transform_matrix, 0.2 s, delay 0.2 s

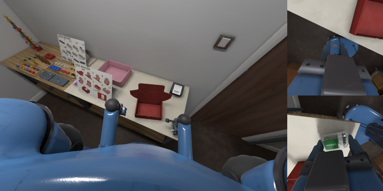R 333 -210 33, 0 0 -100, -100 -5 0, 81. L 347 215 161, 18 0 -98, 0 -100 0, 30. Base. Camera 99 11 848, 53 9 -84, 16 -99 0
right matrix: 0.048 -0.999 0.001 0.333 -0.999 -0.048 -0.001 -0.210 0.001 -0.001 -1.000 0.033; gripper: 0.081
left matrix: 0.983 0.004 0.183 0.347 0.004 -1.000 -0.001 0.215 0.183 0.002 -0.983 0.161; gripper: 0.030
base: 0.000 0.000 0.000

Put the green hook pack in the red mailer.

right matrix: 0.048 -0.997 0.064 0.341 -0.999 -0.047 0.009 -0.198 -0.006 -0.065 -0.998 0.115; gripper: 0.078
